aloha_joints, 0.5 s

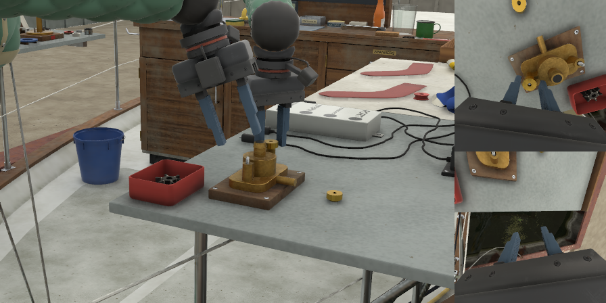R joints 80 53 -89 113 -118 75 -35, 775 -212 163, 36 0 -93, 92 16 36, 44. L joints 79 29 -94 98 -101 83 -153, 757 39 80, 0 0 -100, -68 -73 0, 36. Torso joints 770. Camera 1072 -1118 424, -31 90 -29, 94 33 2
[1.377, 0.503, -1.640, 1.705, -1.767, 1.453, -2.668, 0.33, 1.390, 0.918, -1.557, 1.975, -2.051, 1.302, -0.606, 0.40, 0.770]

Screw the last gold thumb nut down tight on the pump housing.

[1.432, 0.556, -1.608, 1.779, -1.760, 1.482, -2.426, 0.40, 1.383, 0.851, -1.557, 1.912, -2.016, 1.323, -0.612, 0.40, 0.771]
